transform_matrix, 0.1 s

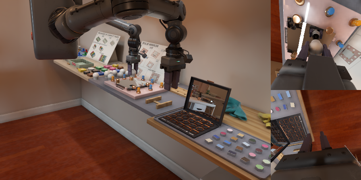R 430 -370 242, 0 0 -100, -95 -32 0, 30. L 493 327 103, 0 0 -100, 87 48 0, 46. Base. Camera -5 -1192 543, 31 89 -33, 95 -31 5
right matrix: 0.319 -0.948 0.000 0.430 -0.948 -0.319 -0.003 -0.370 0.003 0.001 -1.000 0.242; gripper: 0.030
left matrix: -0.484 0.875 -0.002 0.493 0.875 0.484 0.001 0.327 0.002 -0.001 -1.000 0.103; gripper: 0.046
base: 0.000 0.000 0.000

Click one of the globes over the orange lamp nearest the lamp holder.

right matrix: 0.320 -0.947 0.001 0.430 -0.947 -0.320 -0.003 -0.370 0.003 0.000 -1.000 0.242
left matrix: -0.484 0.875 0.003 0.533 0.875 0.484 0.001 0.298 -0.001 0.003 -1.000 0.106; gripper: 0.037
